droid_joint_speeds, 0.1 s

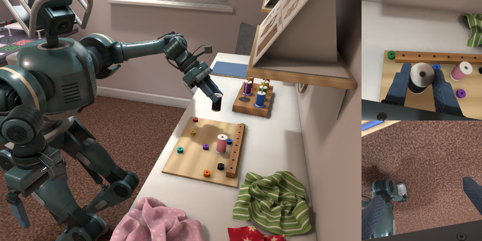R joints -1 91 18 116 -81 105 -153, 336 -423 60, 0 0 -100, 0 -100 0, 110. L joints 97 38 -80 107 -125 79 64, 579 118 141, 76 -8 -64, -10 -99 0, 31. Torso joints 220. Base. Camera 793 -769 571, -31 81 -50, 93 37 3

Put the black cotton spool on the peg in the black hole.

[0.00, 0.00, 0.00, 0.00, 0.00, 0.00, 0.00, 0.00, 0.00, 0.44, 0.09, -0.11, 0.13, -0.12, -0.34, 0.77, 0.002, 0.000, 0.000, 0.00]
